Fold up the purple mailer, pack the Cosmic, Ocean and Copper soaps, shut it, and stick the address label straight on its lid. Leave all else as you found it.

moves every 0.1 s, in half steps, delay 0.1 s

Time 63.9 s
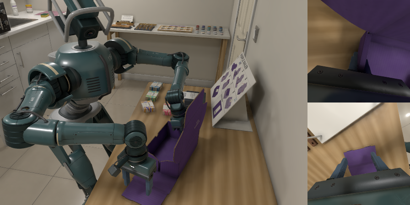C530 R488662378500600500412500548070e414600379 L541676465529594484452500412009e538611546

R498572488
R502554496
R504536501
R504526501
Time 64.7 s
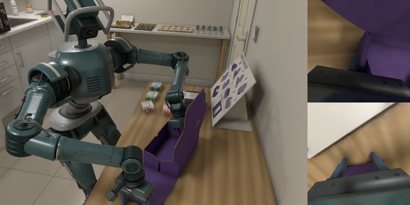C530 R487677376500600500412500548071e415605379 L541676465529594484452500412009e538611546

hold
hold
R505508505500504498500
R505506511500506498500
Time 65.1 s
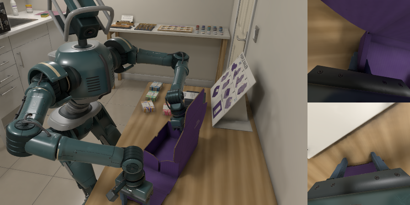C530 R487677376499600499412500548070e415605379 L541676465529594484452500412009e538611546

R508506517502508498500
R508504517502508500500
R507502511504506502500
R505498507505502507500
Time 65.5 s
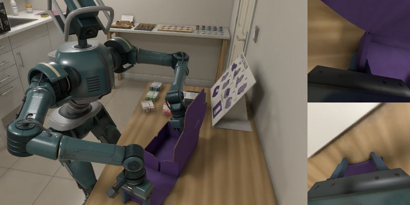C530 R487677378499600500414499552070e416604379 L541676465529594484452500412009e538611546

R507496507507502509500
R509496507507500511500
R509498509505498507500
R509500509504496502500
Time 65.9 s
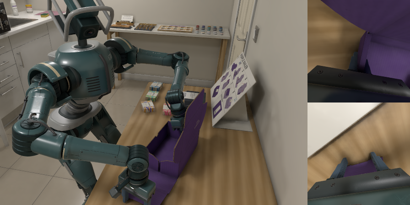C530 R487677378492600503414492551070e419604380 L541676465529594484452500412009e538611546

R509500509504494499500
R511500509504492499500
R509502505504488499500
R508498503504484499500
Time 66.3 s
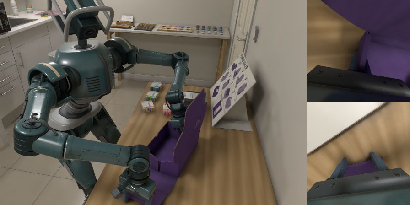C530 R487677378492600503411491545070e420605380 L541676465529594485452500412009e538611546

R506482503509482493500
R507466505516482486500
R511454509521478478500
R513450512523472475500
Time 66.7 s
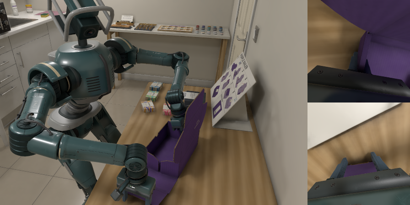C530 R488671378500599511406496534070e415604379 L541676465529594485452500412009e538611546

R516450514522470471500
R518454516520472468500
R522458521518472468500
R523460523518472466500
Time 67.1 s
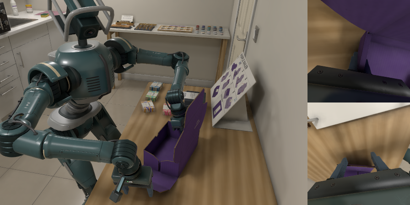C530 R491661381518595526402514515070e408604378 L541676465529594484452500412009e538611546

R527464528516472466500
R528468532514474466500
R527468538509474465500
R525470543505474464500
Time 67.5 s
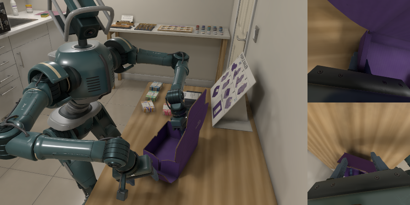C530 R496653388535585540408538499070e404606377 L541676465529594484452500412009e538611547

R528474552496474465500e488502498
R531482556490474466500e496498499
R539488561486472470500
R541494562481474471500
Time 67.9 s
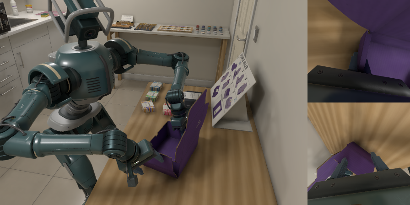C530 R502648399546578542421558479070e403606377 L541676465529594484452500412009e538612546

R541502560475474473500
R538508553471476476500
R535512545468478482500
R529518538466478486500
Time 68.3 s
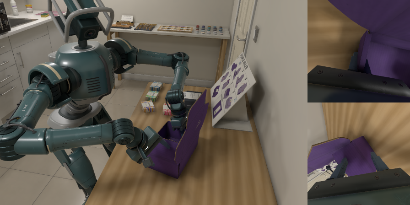C530 R510649411553577535438564454070e408607378 L541676465529594484452500412009e538611546

R526522532463480489500
R525528527461480493500
R522530521462482499500
R516532514465484504500
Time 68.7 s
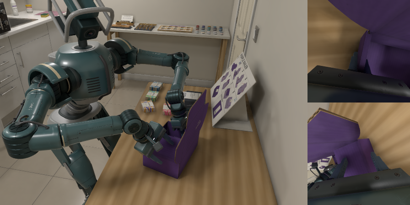C530 R515653416553582521450551430070e416605379 L541676465529594485452501412009e538611546

R511522507477490503500
hold
hold
hold
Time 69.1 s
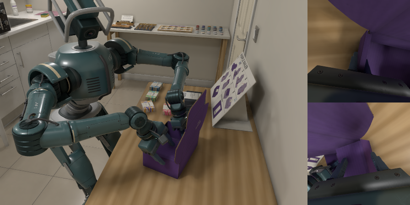C530 R516655417552584515452543423070e419605380 L541676465529594485452501412009e538611546

hold
R506518503485494508500e523484507
R509532505470490514493e550478516
R511542505463490520500e562482522
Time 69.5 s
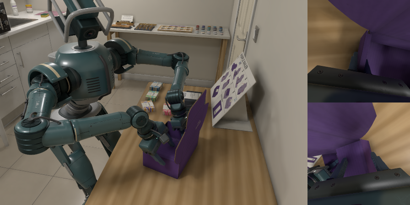C530 R517657418547588509453533418067e424602381 L541676465529594485452501412009e538612546

R508546501465494522489e561494524
R504548497469496520500e554498523
R501548494478498517493e542502519
R499546494484500512500
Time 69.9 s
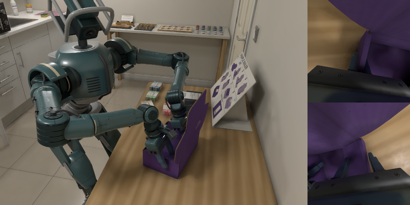C530 R517665418536593492454511412053e433601384 L541676465529594485452501412009e538611546

R499542492489500509493
R499538490491500505500
R499534490493500505494
R498522488
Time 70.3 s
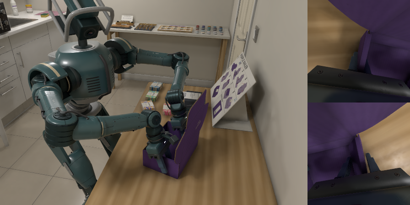C530 R517673417531594485453501412037e438604387 L541676465529594485452501412009e538611546

R496510485498500502474
R494504483
R491502475498502502469
hold
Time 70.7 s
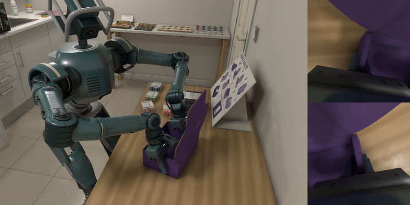C530 R516674416531594485453501411020e437604386 L541676464529594485452501412009e538611546

hold
hold
R501506492502500500497
R501514492
R501522492
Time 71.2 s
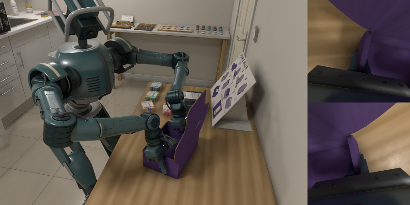C530 R515673414530594483453499412009e437604386 L541676464529594485452501412009e538611546

R501534492
R501546492502500500504
R501552492
R499554492
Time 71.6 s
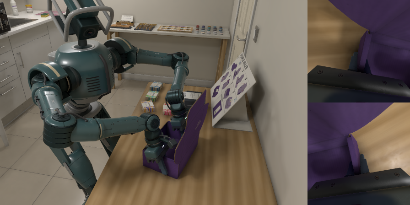C530 R515675414531594483453500412010e437605386 L541676464529594485452501412009e538611546

R499554492
hold
hold
hold
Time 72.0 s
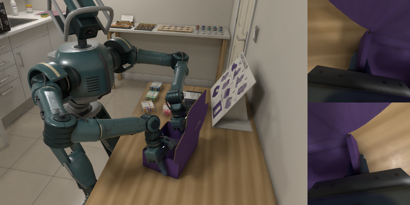C530 R515675414530594483452499412009e437605386 L541676464529594485452501412009e538611545

R501550492
R501542492501498496515
R501528492497498494500
R501512492495498489500
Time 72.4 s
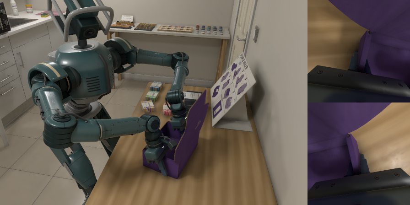C530 R515675414530594483453499412019e437605386 L541676464529594485452501412009e538611546

R501496494494498485500
R496480498
R494462501501498496500
R493436505504500502500
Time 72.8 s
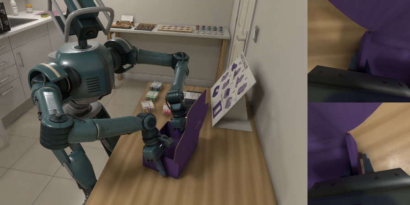C530 R514671414535592481453500412024e434603385 L541676464529594484452500412009e538611546

R489420507505500509500
R486420500506500513500
R486434486508500515500
R483450462510500517500
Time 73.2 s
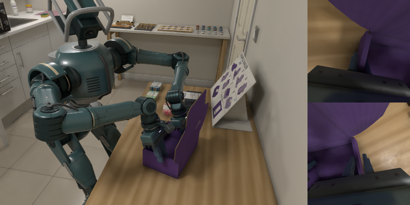C530 R511656415529595485453500412024e432597384 L541676464529594484452500412009e538611546

R479458431511500522500e473478493
R477462410513500524500
R478464404513500526500
R493470410511500526500
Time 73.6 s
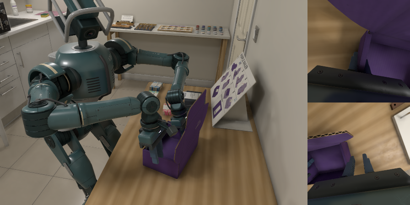C530 R505646398512599494453500412024e426592383 L541676464529594484452500412009e538611546

R518476422511500524500
R544486439509498521500
R558494453508498519500
R562500474506500515500
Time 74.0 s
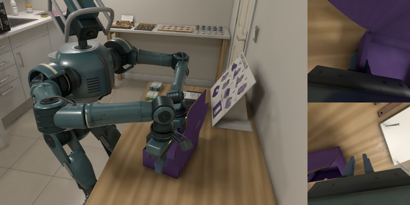C530 R511642384496600503453501411024e439591389 L541676464529594484452500412009e538611546

R554502501505502511500
R545504524501500506500
R533504539
R515504542500500498500
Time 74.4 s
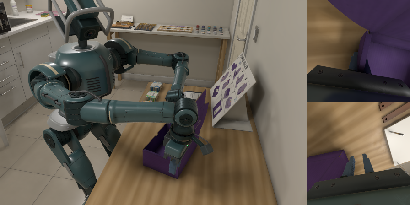C530 R519641386491599506453501412024e450592396 L541676464529594484452500412009e538611546

R485504540503502494500
R463506540503502488500
R453506552504500482500e422494446
R459506567505500480500
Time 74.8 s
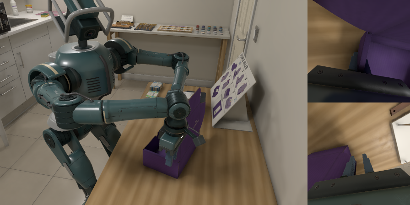C530 R515642395498600506453504412024e444592392 L541676464529594484452500412009e538611546

R478506580501500480500
R500506583495502479500
R524506580487502476500
R546508568479502473500
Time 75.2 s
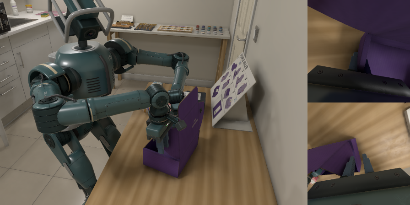C530 R513642413516599501453509412024e434591386 L541676464528594483452499412009e538612547

R562508550472502470500
R565506530471500472500
R551504513480500481500
R534504500487500488500
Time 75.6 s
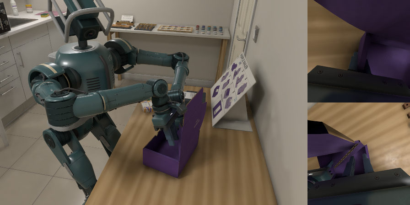C530 R524643420534593483453501412024e441588391 L541676464528594484452499412009e538612547

R525504495493500491500
R519504496495500493500
R517504496497500494500
R515504496497500494500
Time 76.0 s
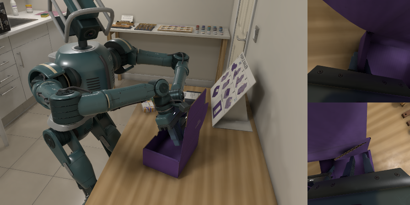C530 R527643420539590479453500412024e443588392 L541676464528594484452499412009e538612547

R510504497
hold
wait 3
R504504497
R506504497
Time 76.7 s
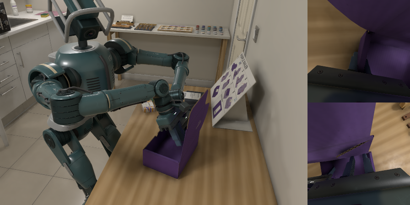C530 R528643420541589478453500412024e443589392 L542676464529594484452500412009e538612546

hold
hold
hold
R480502512505500509500
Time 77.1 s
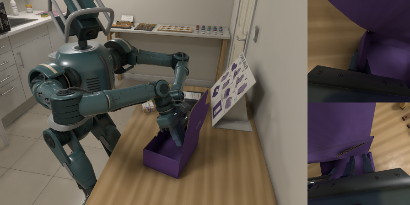C530 R528643419540589478453500412024e443589392 L542676464529594484452500412009e538612546

R455498524508500517500
R433494534511500522500
R421496534511500524512e477484489
R415506517508500515500e460488479
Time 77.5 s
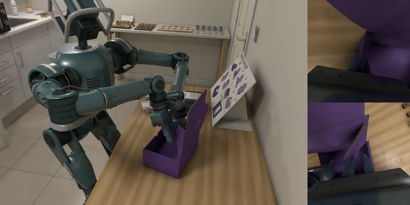C530 R516641426528595485453500412025e440587390 L542676464529594484452500412009e538612546

R418518496501500504500
R428530481499500496500
R442536477497500494500
R473552478
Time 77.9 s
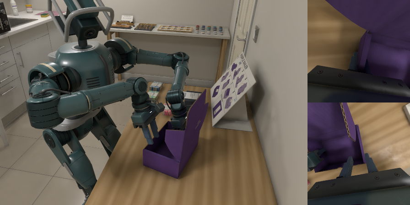C530 R500646424530594485453500412036e427588384 L542676464529594484452500412009e538611546

R500568482
R520584484500500500500
R528590485
R526580487
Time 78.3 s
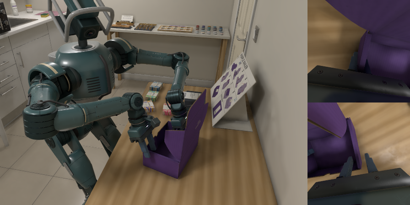C530 R502662421531594484453500412036e428596383 L542676464529594484452500412009e538611546

R521560491500500500471
R515546494
R513542494
R511542495
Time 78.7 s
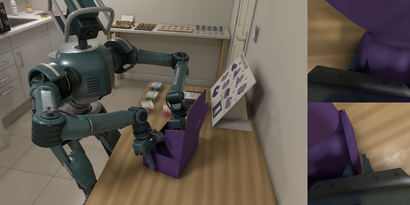C530 R505672420531594484453501412014e431602384 L542676464529594485452501412009e538611546

R509542491
R505538489
hold
R501526490502500502497
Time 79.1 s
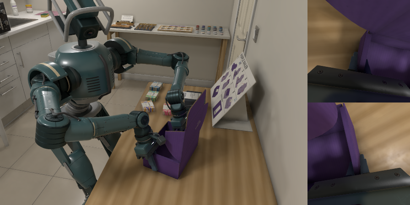C530 R506675420531594483453500412009e433603384 L542676464529594485452501412009e538611546

R501526490502500502497
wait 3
L506520501495500493515
L504510501491500489500
L504498501490500485500
L500488500492500487500
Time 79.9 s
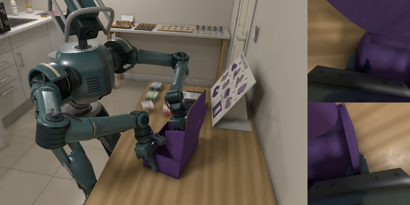C530 R506675420531594483453500412009e432603384 L542675464533593482453500412024e538611547

L496472499495502493500
L494450499500502500500
L489430505505500509500
L487420508506500513500
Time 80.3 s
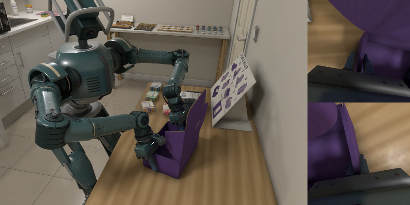C530 R506675419531594484454500411009e432603384 L540665465533593482452500412024e538606548

L496424516506500515500
L511440528508500515500
L534454547512500518500
L552462565513500522500
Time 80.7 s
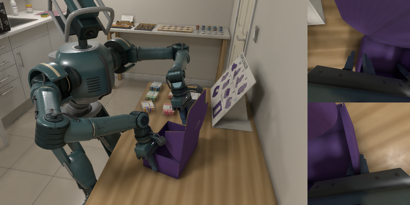C530 R506675419531594484454500411009e432603384 L542651472522597488452500412024e538600553

L561466572513500526500
L566466567513500526500
L571474543513500524500
L575482516513500522500
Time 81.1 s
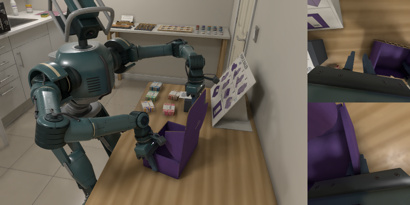C530 R506675419531594484454500411009e432603384 L555644485505600497453499412024e538598560

L576490489512500520500
L568496470510500517500
L542500455508500513500
L513504447
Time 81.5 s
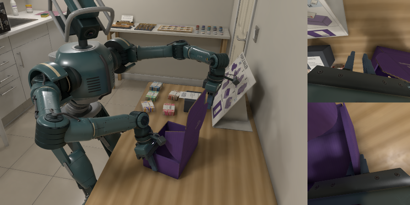C530 R506675419531594484454500411009e432603384 L567642482492600503453499412024e538597549

L492504449
L479504457
L462504479496500499500
L447504501490500499500
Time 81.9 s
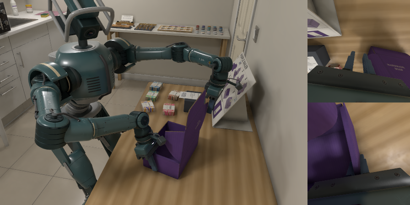C530 R506675419531594484454500411009e432603384 L563642473491600504452499412024e537597538

L434506510484500496500
L424506498481500494500
L422504478481500490500
L429504459486498484500e499492508
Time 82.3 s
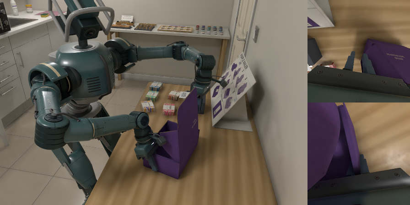C530 R506675419531594485454501411009e432603384 L548642473497600491453491412024e538599551

Re506504503 L445504439489498476500
L463506425490498468500
L490506422491498463500
L508506424493498459500
